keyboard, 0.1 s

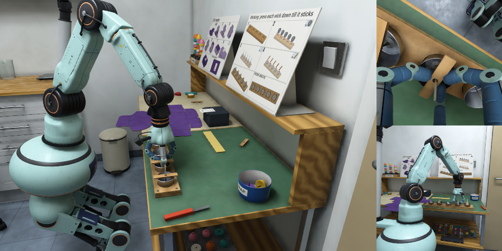R -98 462 783, -1 100 0, -21 0 98, 16, tips 0 -20 132, 11 8 131, -12 8 131. Base. Camera 503, 0 38 93, 100 1 0

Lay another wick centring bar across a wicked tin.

> r1 x1 thumb 0 -4 2 index -1 1 1 middle 0 2 1
